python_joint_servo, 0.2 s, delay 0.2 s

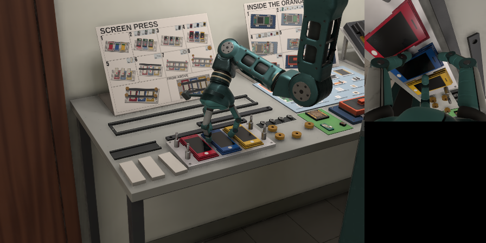R joints 20 -6 110 42 -107 93, 334 -16 892, -1 1 -100, -19 -98 -1, 66, tips 0 -42 152, 34 20 152, -36 21 152. Torso joints 802. Base. Camera -69 1199 1596, 35 -82 -46, -92 -39 1
arm.servo_j([0.347, -0.113, 1.927, 0.732, -1.867, 1.622])
arm.gripper.move(0.066)
arm.move_thumb(0.000, -0.042, 0.152)
arm.move_index(0.034, 0.020, 0.152)
arm.move_middle(-0.036, 0.021, 0.152)
torso.move(0.802)
base.move(0.000, 0.000, 0.000)

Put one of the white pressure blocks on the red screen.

arm.servo_j([0.345, -0.106, 1.968, 0.742, -1.901, 1.658])
arm.gripper.move(0.067)
arm.move_index(0.036, 0.021, 0.153)
